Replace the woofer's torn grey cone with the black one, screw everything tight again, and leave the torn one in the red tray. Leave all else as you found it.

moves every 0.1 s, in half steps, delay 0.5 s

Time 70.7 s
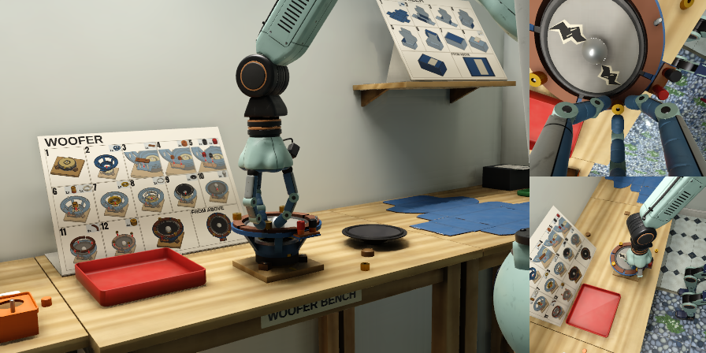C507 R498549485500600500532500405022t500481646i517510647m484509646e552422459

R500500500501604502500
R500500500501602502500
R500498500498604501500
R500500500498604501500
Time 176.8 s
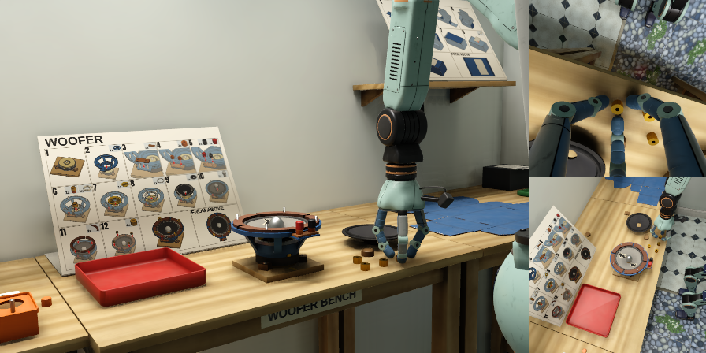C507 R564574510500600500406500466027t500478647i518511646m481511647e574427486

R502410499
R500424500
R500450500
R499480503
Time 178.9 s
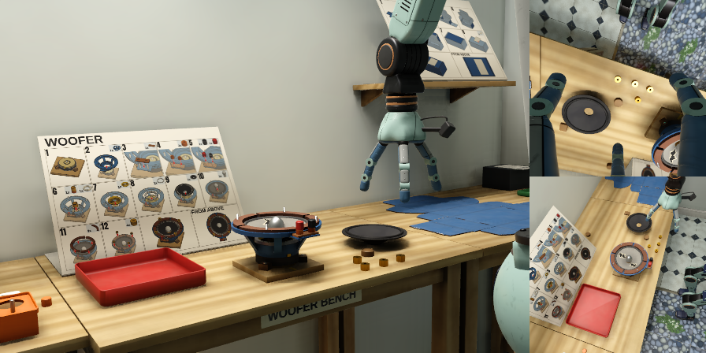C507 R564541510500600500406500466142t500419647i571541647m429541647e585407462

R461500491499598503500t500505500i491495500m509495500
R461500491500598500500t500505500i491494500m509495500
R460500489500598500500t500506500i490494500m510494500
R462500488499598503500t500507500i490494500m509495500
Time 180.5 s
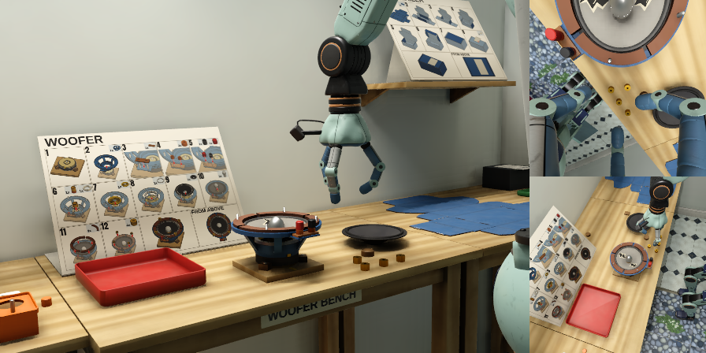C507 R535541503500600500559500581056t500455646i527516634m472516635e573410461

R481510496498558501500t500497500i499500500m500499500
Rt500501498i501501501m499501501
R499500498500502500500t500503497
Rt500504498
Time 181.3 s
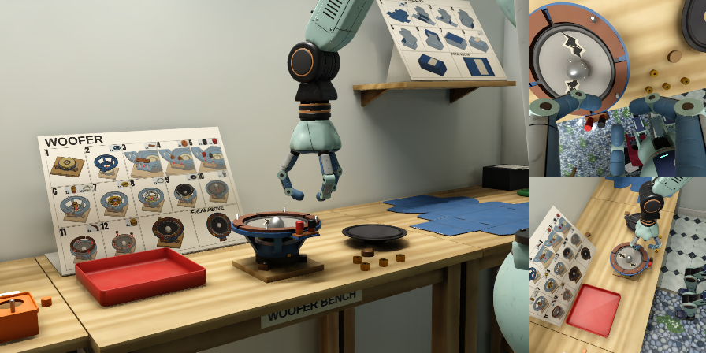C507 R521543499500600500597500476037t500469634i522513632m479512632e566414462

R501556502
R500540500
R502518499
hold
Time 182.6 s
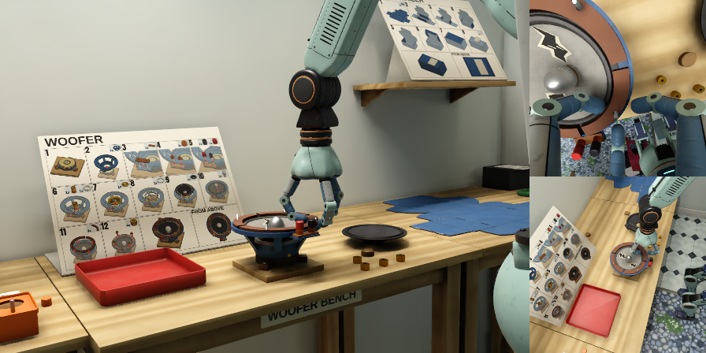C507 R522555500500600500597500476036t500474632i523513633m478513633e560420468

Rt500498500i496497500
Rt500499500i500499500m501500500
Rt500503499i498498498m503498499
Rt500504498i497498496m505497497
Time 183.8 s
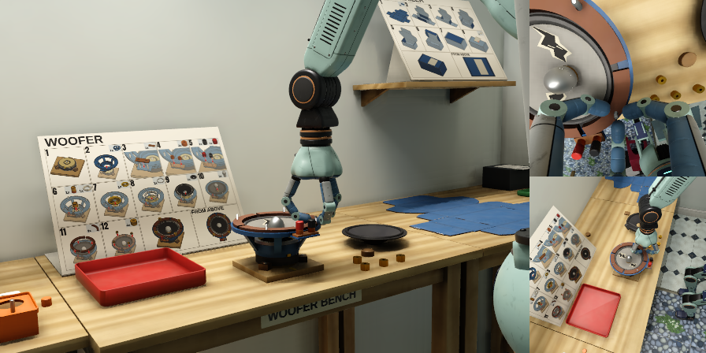C507 R522555500500600500597500476018t500481632i511509632m486509630e561420468

R500480500
R500478500
R500478500t500504498i499495498m500499499
R500486500
hold
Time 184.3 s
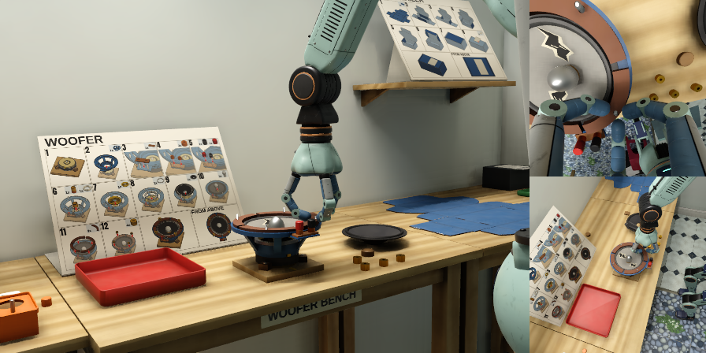C507 R522553500500600500597500476017t500480633i511508632m487508631e561419467

hold
R479476485500470500500
R455454467500438500500
R434462447500416500500
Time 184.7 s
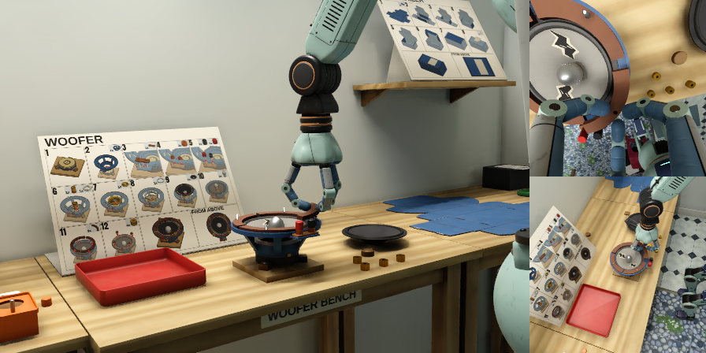C507 R522548500500600500597500476017t500480633i511508632m487508630e564417465

R416480434500400500500
R407494431500396500500
R405500427500394500500
R405508427498392501500
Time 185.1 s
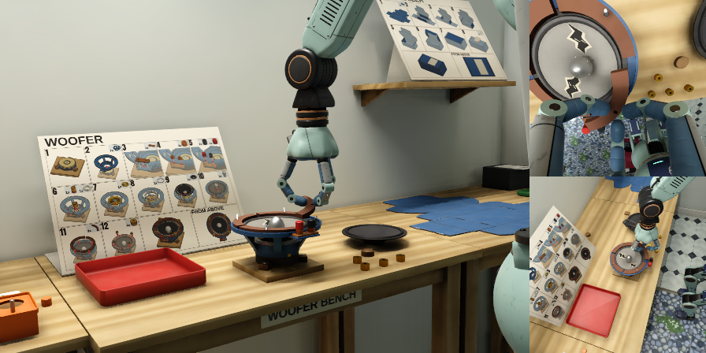C507 R519545497500600500600500492017t500480633i511508632m486508630e564416463

R410520431498394501500
R424552443498394501500
R445582457498394501500
R468606475498394501500
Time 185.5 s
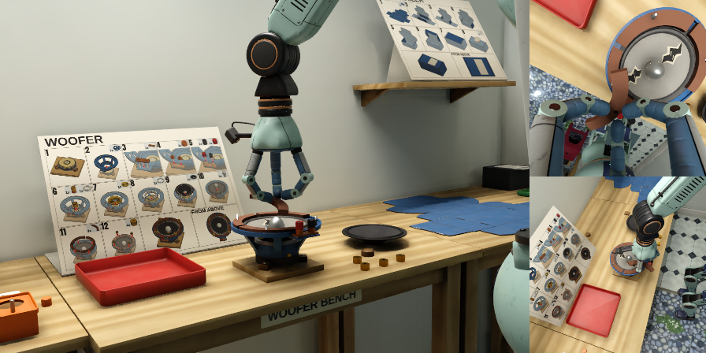C507 R500540483500600501578499562017t500480633i512508632m486508630e558416456

R487612491498400501500
R498598501499432503500
R501576502501468502500
R501550502501490502500
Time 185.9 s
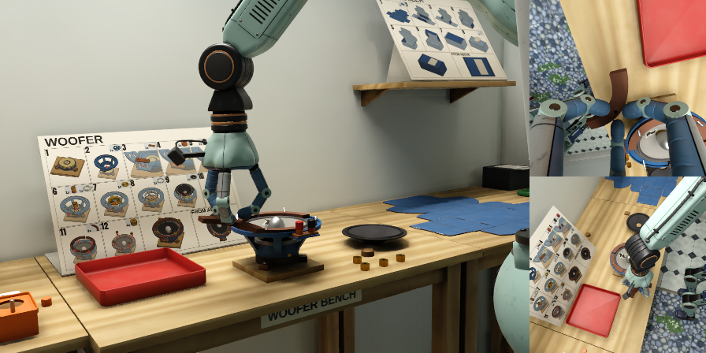C507 R483549468501600500508500600017t500480633i512508632m486508630e546423452

R502532499t500504497i500495498
R503516501
hold
R500500500
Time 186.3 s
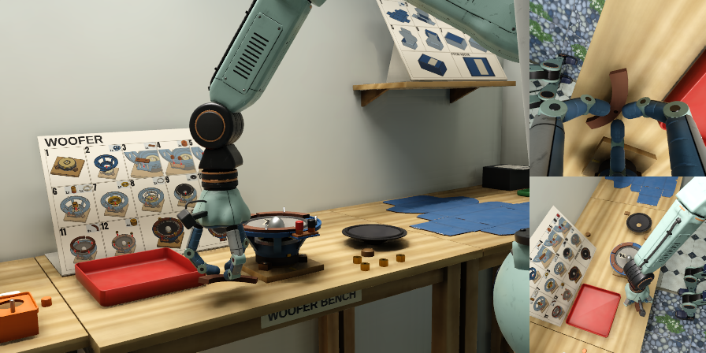C507 R480571466500600500449500586017t500480633i512508632m486508630e533438454

hold
Rt500503498i498497498
Rt500501499i499499499
Rt500499500i501501500m499501500
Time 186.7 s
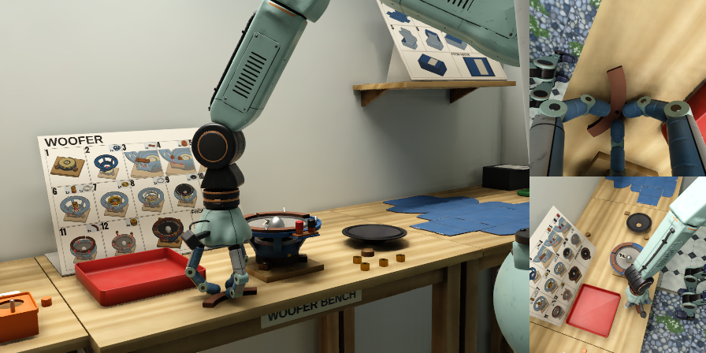C507 R480577466500600500447500585017t500481632i513508633m486508630e530443455

Rt500496500i503502500m497502500
Rt500494500i505503500m495503500
Rt500493500i509505500m493504501
Rt500496501m494504502
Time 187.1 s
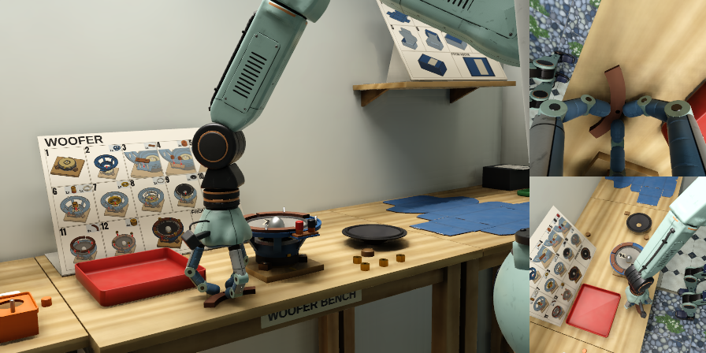C507 R480577466500600500448500585018t500481632i514508633m486508630e530443455

Rm495503502
Ri502501500
Rm498501502
R500496500m498501502
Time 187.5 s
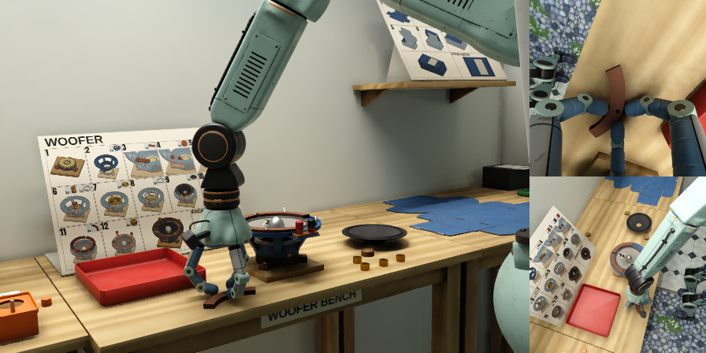C507 R480577466500600500448500585026t500477632i517510633m483510630e530443455

R500474500m498501502
R500450500500494500500
R500436500500466500500
R500432500500436500500
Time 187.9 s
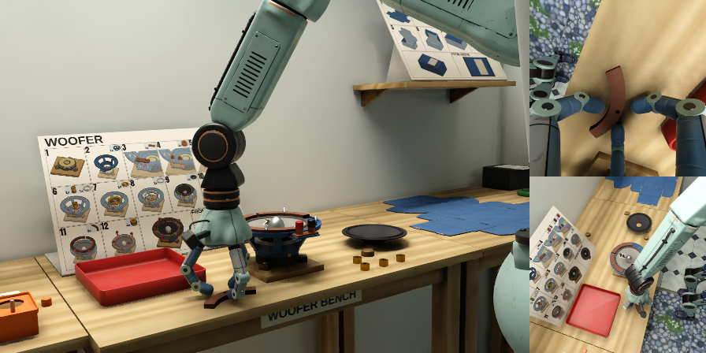C507 R480577466500600500448500585036t500474633i523514633m478512631e530443455

R500434500499416498500
R501436502501406497500
R506436506502402499500
R511438510500402500500
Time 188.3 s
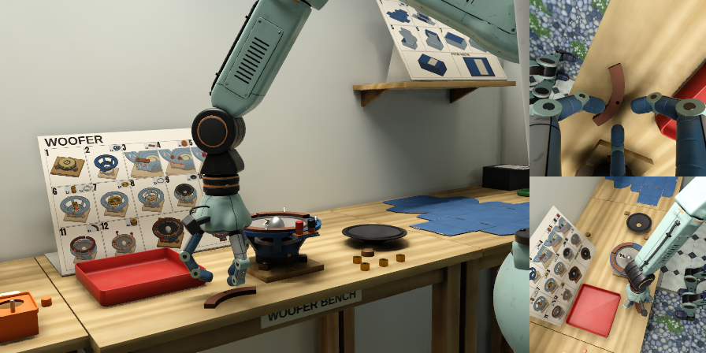C507 R480569466500600500443500582037t500474633i523514633m477513633e533439454

R519446519499404498500
R528456530501404497500
R536470539502404499500
R543486542500404500500
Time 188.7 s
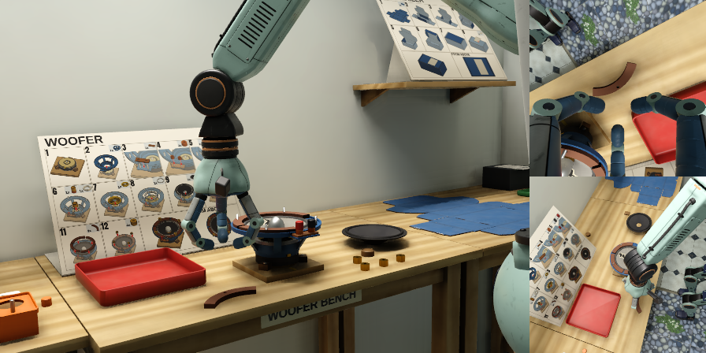C507 R480554467500600500405500531037t500474633i523513633m477513633e539430452

R544498543499404498500
R542506544501406497500
R536520539502424499500
R530532529502444499500
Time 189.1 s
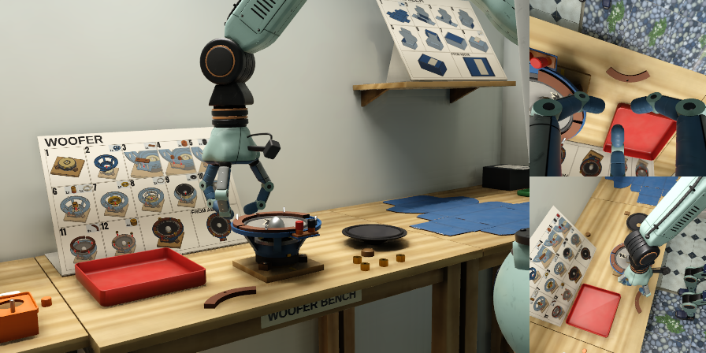C507 R485543472500600500409500459037t500474633i523513633m477513633e547422452

R517522515502470499500
R506506506500490500500
R500500500
hold
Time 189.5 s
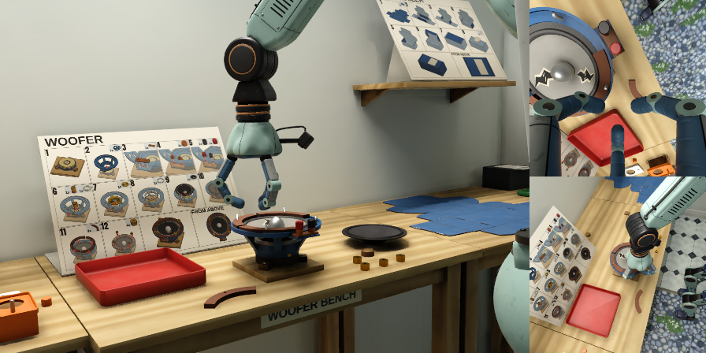C507 R494543482500600500457500409037t500474633i523513633m477513633e552420456

R500504500
R500520500
R500538500
R500538500
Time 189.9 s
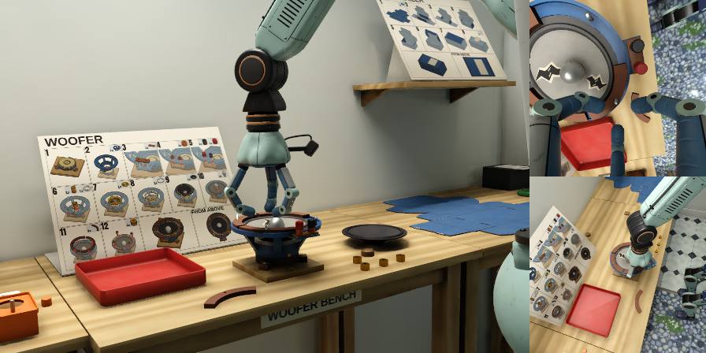C507 R498547485500600500476500403037t500474633i523513633m477513633e552421458

R500528500
R500514500
hold
hold
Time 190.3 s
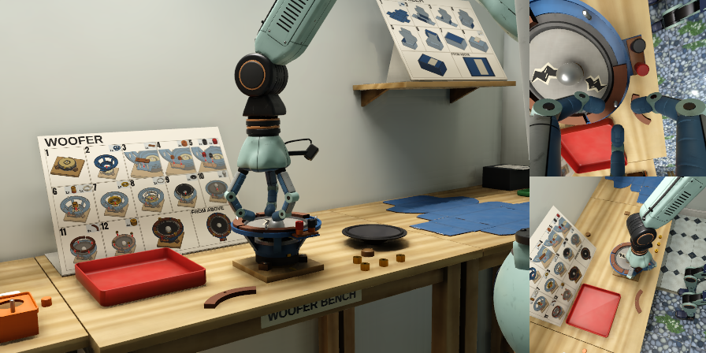C507 R497550485500600500476500403037t500474633i523513633m477513633e551422459

Rt500505500i496497500m505497500
hold
Rt500505500i496497500
Rt500503500i495498500m505497500
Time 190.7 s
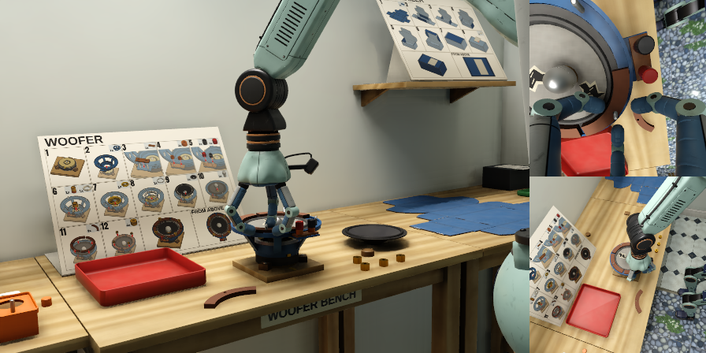C507 R498555485500600500476500403037t500474633i523513633m477513633e549425461

Rt500503500i495498500m502499500
Rt500503500i495498500m500500499
Rt500498500i496497500
Ri496497500
Rt500500499i500499500m500499500
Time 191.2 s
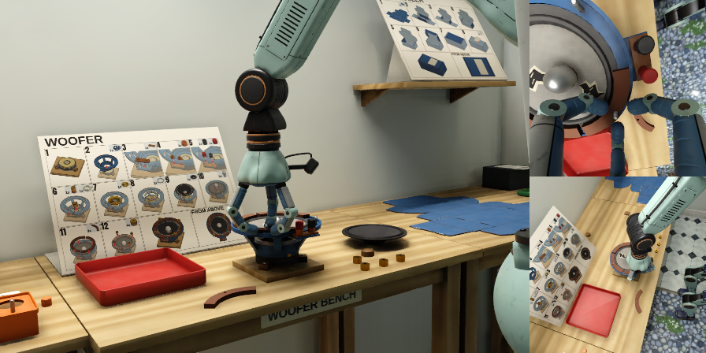C507 R497555485500600500476500403027t500479633i519511633m481511633e549425461

Rt500504499i498499498m503498499
Rt500505498i497498497m505497498
hold
Rt500504498i496496497m504498498
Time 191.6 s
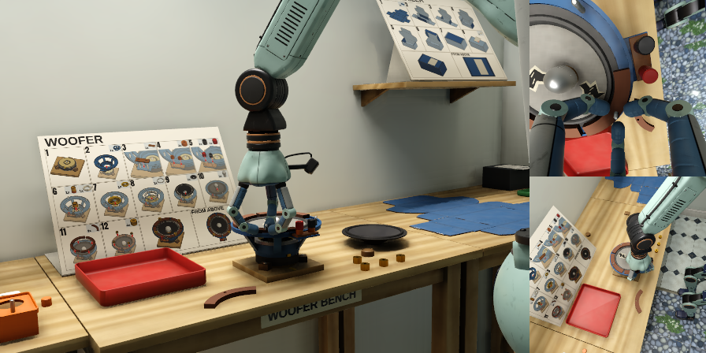C507 R498555485500600500476500403023t500479633i514508633m482511633e549425461

hold
hold
R500492500
R500484500
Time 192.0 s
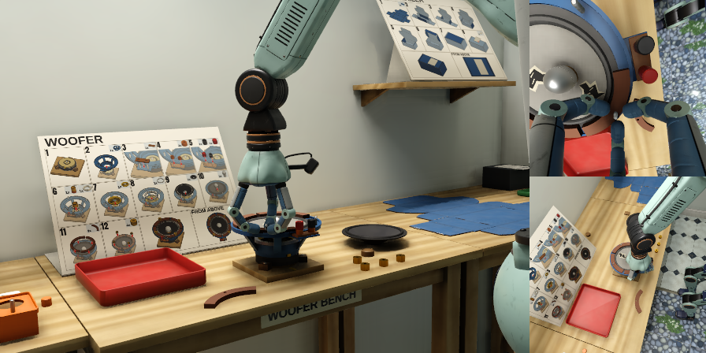C507 R498555485500600500476500403019t500481632i513509632m485509631e549425461

R500482500
R500482500
R499478498
R499476498i499495498m500499500
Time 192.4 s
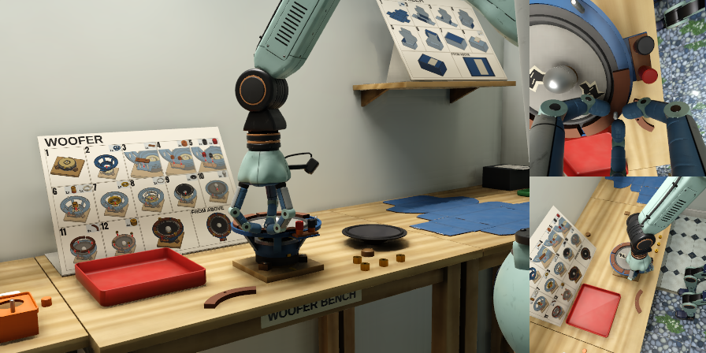C507 R498555485500600500476500403017t500481633i512509632m486509631e549425461

R500484500
hold
hold
R494478494500518500500
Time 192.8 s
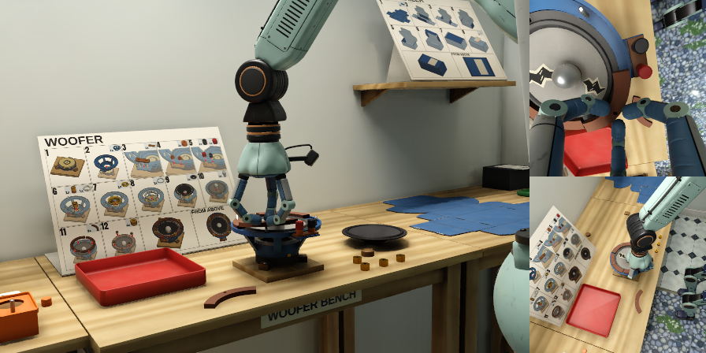C507 R498551485500600500476500403017t500481633i511509632m487509631e550423460

R487458487501540502500
R477460474503560505500
R469472465506576506500
R464486461506580506500
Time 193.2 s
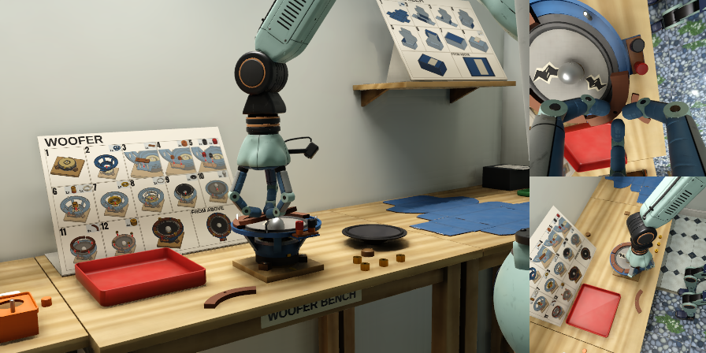C507 R497548484500600500476500403016t500481633i511508632m487508631e552421459

R460496459507582507500
R460508459508584505500
R461518461509584504500t500505497i499495499
R467532466510584501500
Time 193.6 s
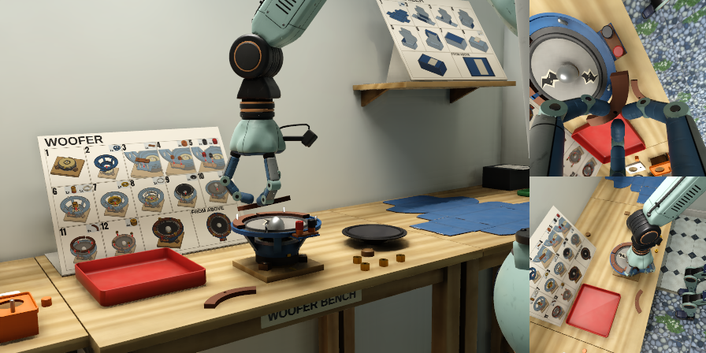C507 R494541480498600502444500417016t500481633i511508632m487508631e554418455

R475544475510582501500
R482552483509582499500
R488554489508582497500
R492556495508582497500
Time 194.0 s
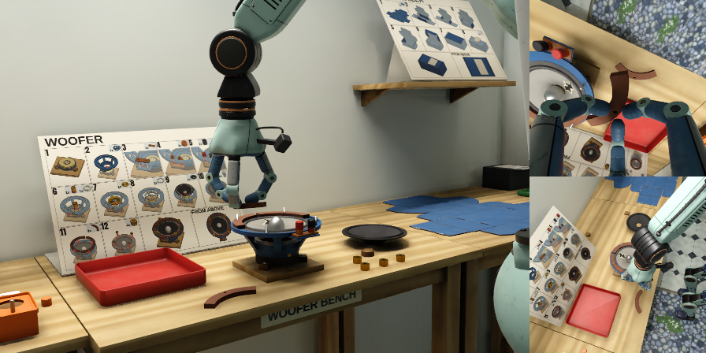C507 R485541472498599510406502466016t500481633i511508632m487508631e550419450

R496560500508584495500
R497560502507580493500
R498560501506570494500
R500556500504542495500
